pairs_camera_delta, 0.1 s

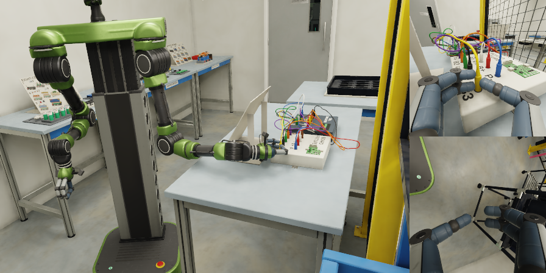R -624 281 1452, 8 98 -21, -2 -21 -98, 20, tips 0 -19 129, 12 18 130, -12 18 131. L 334 36 1415, 76 -22 62, 65 32 -69, 5, tips 0 11 127, 12 -11 131, -12 -11 132. Base. Camera 1505, -7 -93 -36

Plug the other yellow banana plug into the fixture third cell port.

R: position x=+0 y=+0 z=+0 rotation rx=-0.1 ry=+0.0 rz=+0.1 grip=+1 thumb thumb_x=+0 thumb_y=+0 thumb_z=+0 index index_x=+0 index_y=+1 index_z=+0 middle middle_x=+0 middle_y=+0 middle_z=+0 | L: position x=-11 y=-2 z=-11 rotation rx=-0.1 ry=-0.1 rz=+0.1 grip=+8 thumb thumb_x=+0 thumb_y=+4 thumb_z=-1 index index_x=+0 index_y=-6 index_z=-1 middle middle_x=+0 middle_y=-6 middle_z=-1
